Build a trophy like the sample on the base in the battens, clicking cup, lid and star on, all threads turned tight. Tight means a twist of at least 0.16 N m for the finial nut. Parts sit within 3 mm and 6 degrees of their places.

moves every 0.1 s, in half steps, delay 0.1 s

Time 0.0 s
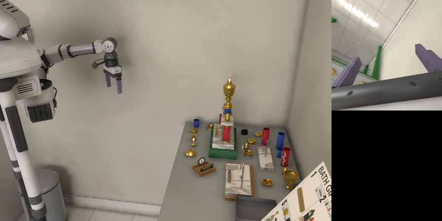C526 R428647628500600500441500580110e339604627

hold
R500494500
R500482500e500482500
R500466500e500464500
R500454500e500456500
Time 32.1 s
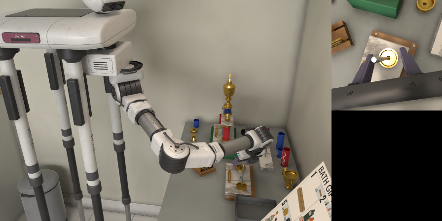C526 R574696532482585550594500534052e503636464

hold
hold
R500472500
R500440500
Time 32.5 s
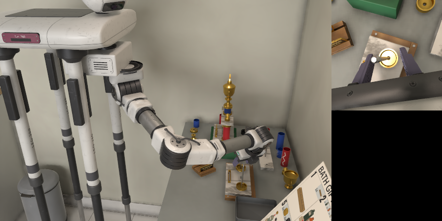C526 R575696532482585550594500534052e503636464

R503416501
R507402506
R511398510
R515400513501502502500
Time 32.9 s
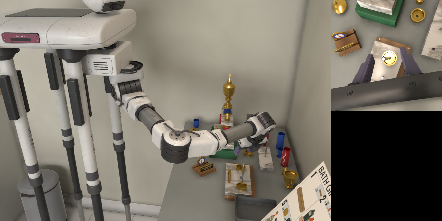C526 R576676532483585550594500534052e505625462

R522404521
R531410530500502500500
R546430545500504500500
R560454557500506500500
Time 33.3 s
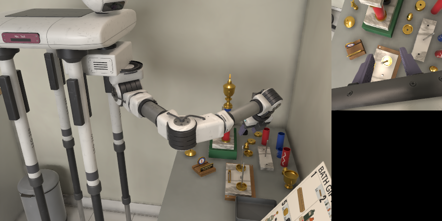C526 R581656538483585550595500532052e513615467

R560486559
R554510553502504499500
R545522544
R540526542500504500500
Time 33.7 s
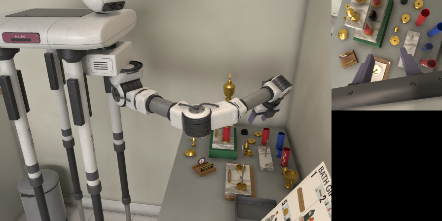C526 R592653549484585551596500529052e523614475

R543536553499504498500
R547546569499506498500
R543550579500506500500
R534550583500506500500
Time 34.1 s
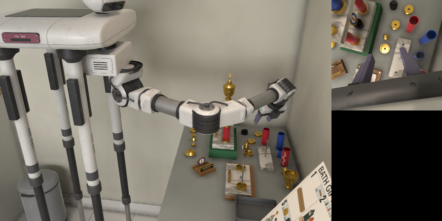C526 R603662563486585551597501526052e534618489

R522550586501506497500
R512550588501506497500
R500550591500506500500
R491548591500508500500
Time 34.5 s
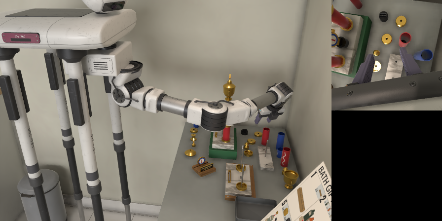C526 R607673582488585552598501522052e540623501

R483544590
R475544589499506498500
R474544590499506498500
R475546587502506499500
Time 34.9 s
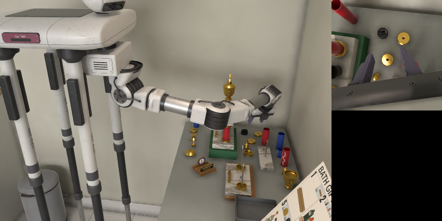C526 R603683602491585552599500517052e543627511

R478546579
R481544567500504500500
R488538542
R495528518
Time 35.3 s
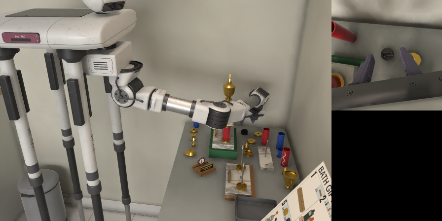C526 R598693618492585552599501514052e545632520

R497514503
hold
hold
hold
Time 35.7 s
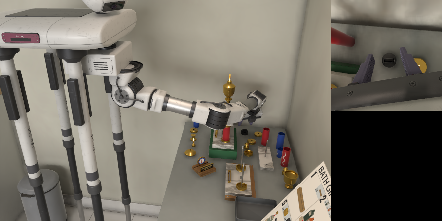C526 R598696619492585553599500514052e544633520

R500518496
R500536491
R499544494
R501538497
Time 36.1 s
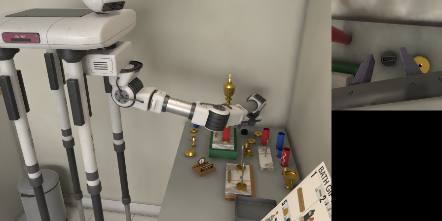C526 R598702618492585553599500514052e544636520

R500530500
R500522500
R500512500
hold
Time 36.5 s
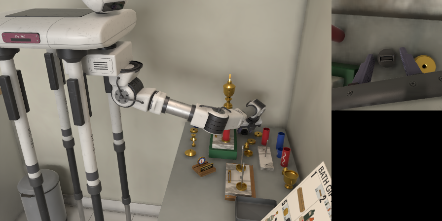C526 R598707618492585553599500514052e543638521

hold
R500500500499500498478
hold
hold
hold
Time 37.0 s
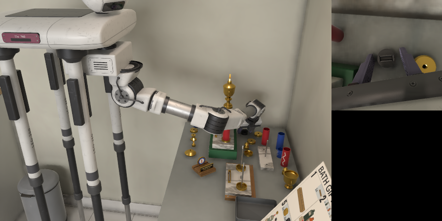C526 R598707618493585552599500514052e543638521

hold
hold
R500496500
R499474498
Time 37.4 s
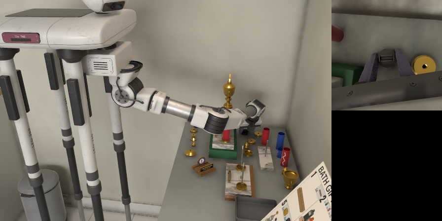C526 R598707618493585552599500514035e543638521

R500448496
R503422488501504502500
R506408478501510502500
R511412456500520500500
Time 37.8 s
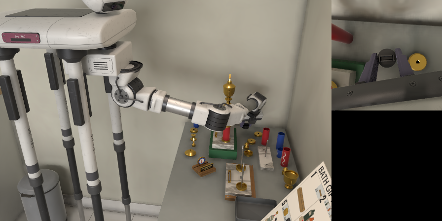C526 R599692615495585553599500510035e544630515

R516428436500528500500
R521452423502534499500
R523472418501536502500e473466429
R522484416501536502500e471472434
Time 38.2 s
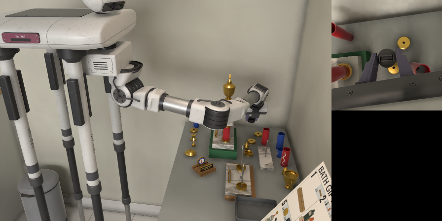C526 R602681601506585553599499489035e541624503

R522484416500536500500
R522484414500538500500
R520484415500538500500
R516486417500536500500
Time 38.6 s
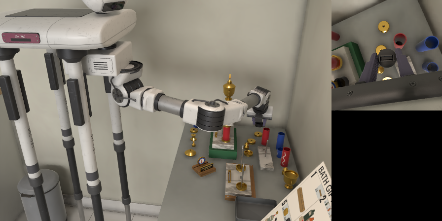C526 R608677581522585549591500458035e532616487

R508484418500536500500
R500484419498536501500
R492484421498536501500
R484484424500538500500
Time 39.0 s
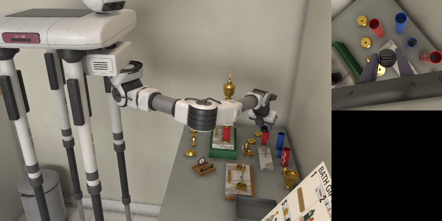C526 R608673563534585540576500435035e524609476

R479484426500538500500
R469486428500536500500
R461486430500536500500
R453484431500538500500
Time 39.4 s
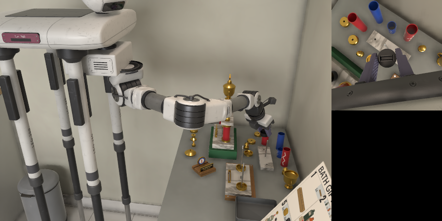C526 R601670547545584529555500416035e512602467

R447484434501538502500
R444484435501536502500
R444486435500536500500
R443486433498538501500
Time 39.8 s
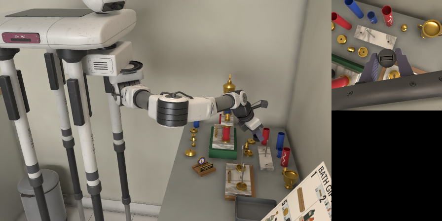C526 R591667534551584518532500405035e502598460

R441490434499538503500
R442512436501536502500
R448538440500532500500
R462570458500524500500
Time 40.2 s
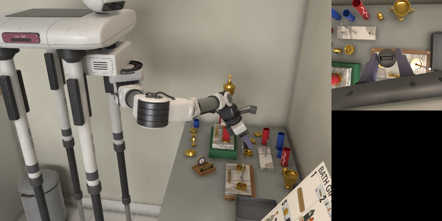C526 R577669518553585501502500400035e485597453

R478594475500516500500
R491600489
R497592497e511560500
R498566501
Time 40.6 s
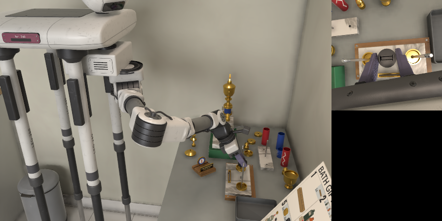C526 R574689515553585498495500400035e485611452

R500540500
R498518501
hold
hold
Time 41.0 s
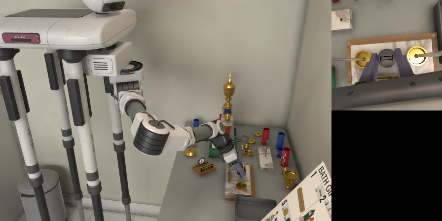C526 R574695515553585498495500400035e485615452

hold
R501512497499502503500
R503522497
R501522497
R500518500501500502500
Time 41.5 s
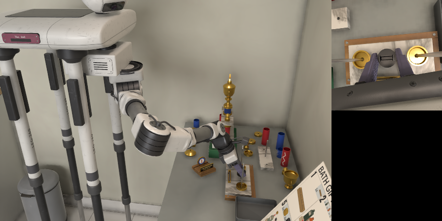C526 R574698514552585497494500400035e486617453

R500516500
R500516500
R500512500
hold
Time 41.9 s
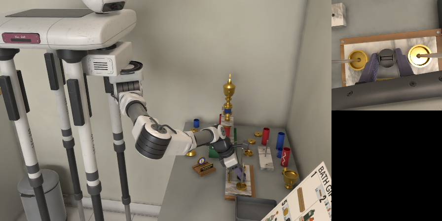C526 R574701514552586497494500400035e487619453

hold
hold
hold
R500500500500500500510
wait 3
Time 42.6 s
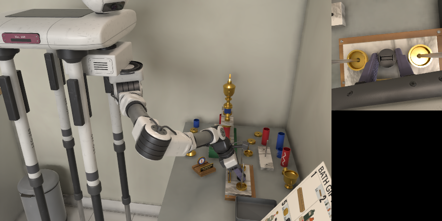C526 R574701514552585497494500400043e487619453

hold
hold
R500488500
R500466500e499472498
R494456502501498502500e497460497
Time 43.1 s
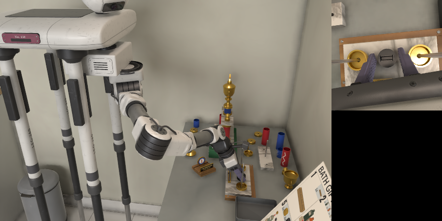C526 R574700514552585497494500400045e487619453

R487460510501494506500
R474472520500490511495
R456484534499482518500
R444488542499476522491
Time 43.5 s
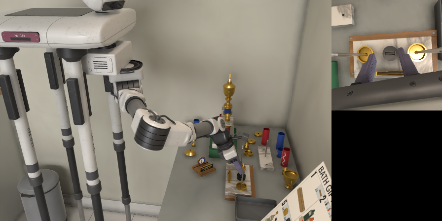C526 R569692518547588500500500400045e487608453

R440490543499476522500
R440490543497476523486e521456513
R440490543495474524500
R440488543495474524496
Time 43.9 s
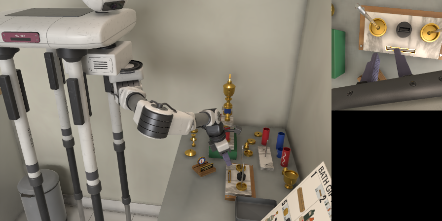C526 R556689527530595505519499402031e491599455

R440488543495476524500
R440490541493476525496
R440490541491474524500
R444492537492476521497
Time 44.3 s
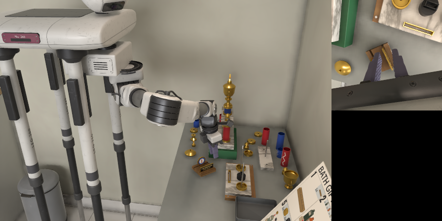C526 R543687536512599505537500407023e499593460

R453500531492480517500
R466508521494486511500
R481516512497492508500
R493516505
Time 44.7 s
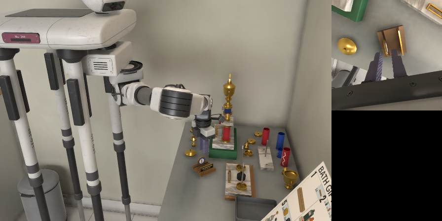C526 R534687542502600500549500413020e505592464

hold
hold
hold
R499518498
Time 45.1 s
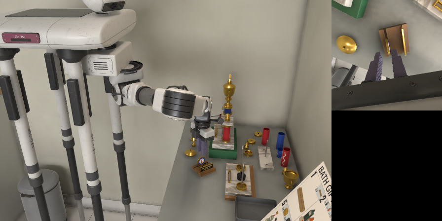C526 R534689543500600500550500413020e507594464

R499536494
R500542496
R499538498
R500532500
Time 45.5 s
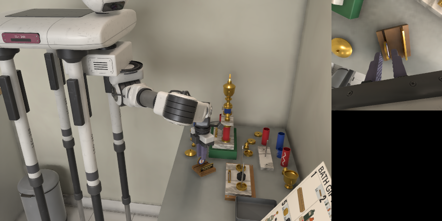C526 R533696542500600500550500413020e508598464

R500522500
R500512500
hold
hold
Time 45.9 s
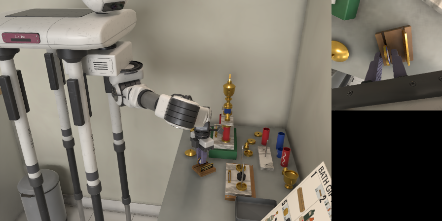C526 R533700542500600500550500413020e509601464

R500498500500500500480
hold
hold
hold
hold
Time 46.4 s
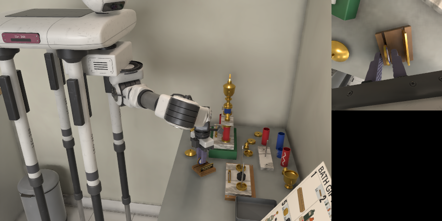C526 R533700542500600500550500413006e509601464

hold
R500498500
R500482500
R503464497500498500500
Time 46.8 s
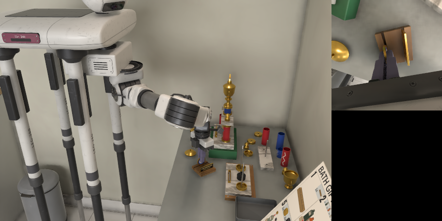C526 R533699542500600500550500413003e509600464

R519462488500488500500
R534468477500478500500
R547474467500470500500
R553476462500466500500
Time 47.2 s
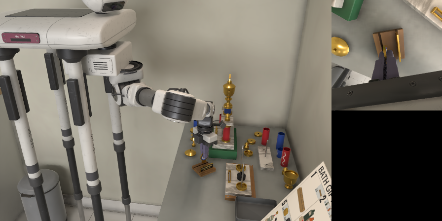C526 R539692538500600500560500420003e505593463

R555476461500466500500
R557476460499466498500
R557476460499466498500
R556476463500464500500
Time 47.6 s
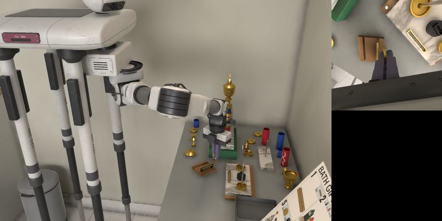C526 R549687531500600500576500436003e502591463

R555476461500464500500
R555476461500464500500
R555476461500464500500
R553482462498466501500
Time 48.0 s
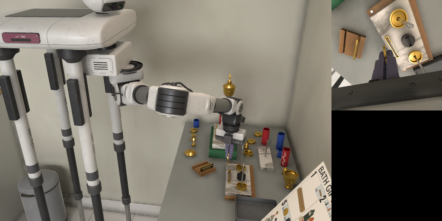C526 R563681521500600501592500462003e502590462

R547504467499472498500
R537524475499478498500
R520532487500486500500
R507528495
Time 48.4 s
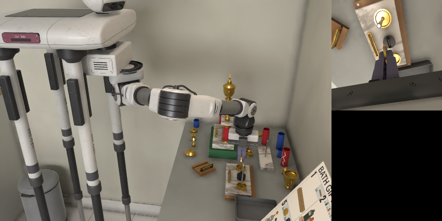C526 R572683515500600500598500480003e504595463

R500514500
hold
hold
hold
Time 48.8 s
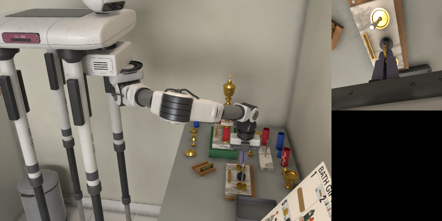C526 R572686515500600500598500481003e505596463

R500512500
R500524500500498500500
R500524500
R500516500
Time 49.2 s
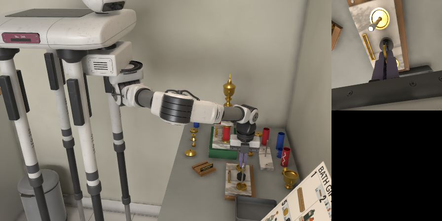C526 R572688515500600500598500482003e505597463

R500514500
R500516500
R500512500
hold
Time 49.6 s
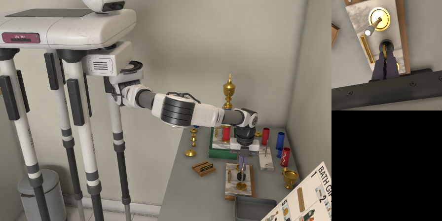C526 R572692515500600500598500482003e506599463

hold
R500500500
hold
hold
hold
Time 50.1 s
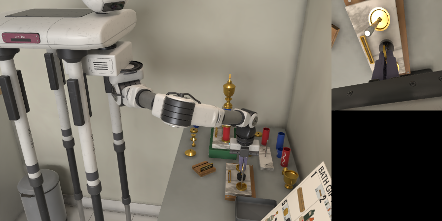C526 R572692515500600500598500482003e506599463

R500502500500500500510
hold
hold
hold
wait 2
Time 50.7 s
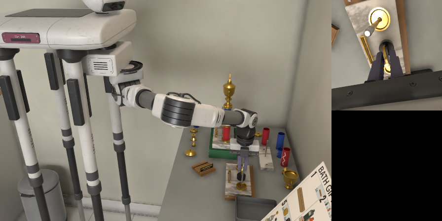C526 R572692515500600500598500482013e506599463

R500490500
R500470500
R498452501
R497438503
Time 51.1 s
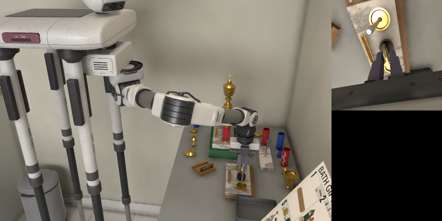C526 R572688515500600500598500482013e505596463

R491428508500502500500
R480418520500506500500
R464420533500510500504
R445436550498514501500e481480495
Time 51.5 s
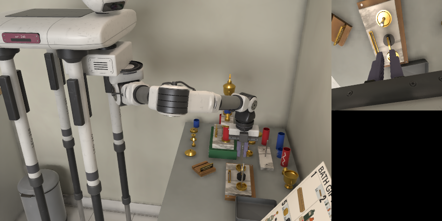C526 R569671518501600500598499479013e500585463

R433458562501516502506e487496495
R427480569501518502500e496492502
R424494572501520502505e506498504
R423498573500520500500e512498508
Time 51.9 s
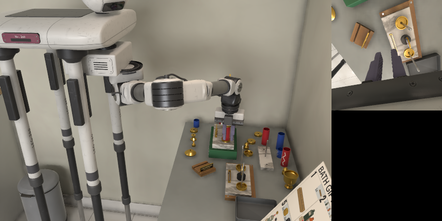C526 R554663531500600500594500467022e499584463

R423500573500520500503e522504510
R426500576503520501500e534522514
R433500581504522500503e543518518
R442498586507524497500e547498534
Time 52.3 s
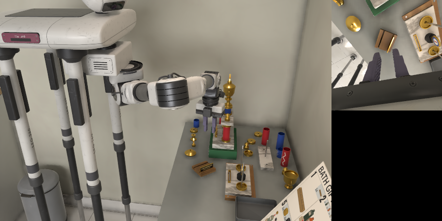C526 R538663548501600500588500453028e506586466

R451498593510524493503e555488546
R468498601514526492500
R486498604517526488503
R503498603520526485500
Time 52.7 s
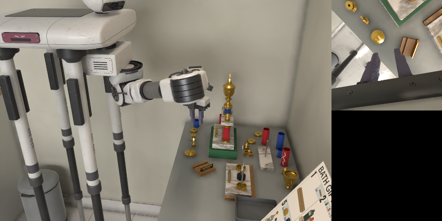C526 R529662569507599508577499437034e519583478

R519496599521524482503
R534496594522522480500
R547496589521522478500
R556494583520520476500
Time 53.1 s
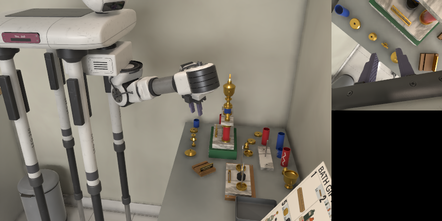C526 R534662590523595519565500424037e531583493

R563494580521518473505
R568494575520518472500
R571494574518520471500
R573492573516518471500
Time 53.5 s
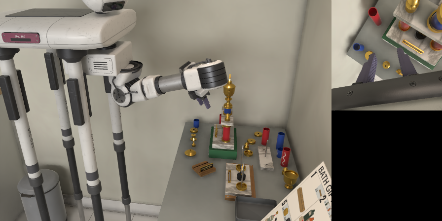C526 R547661607544585528553500415042e539586508

R572494571516518471504
R571498569515518469500
R569510568513518470500
R561538561512516473500e522546580
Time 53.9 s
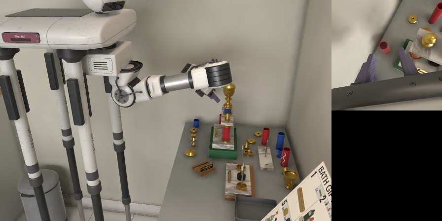C526 R562660623564571529542500409046e545593524

R550564546509512476500
R533580527504508485500
R518578512501504493503
R508558503500502496500e505538515
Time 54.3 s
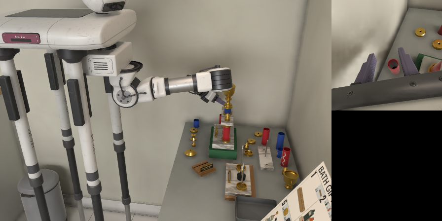C526 R570674632575560527534500406046e548606536

R504534498e501520508
R501514497e501506502
hold
hold
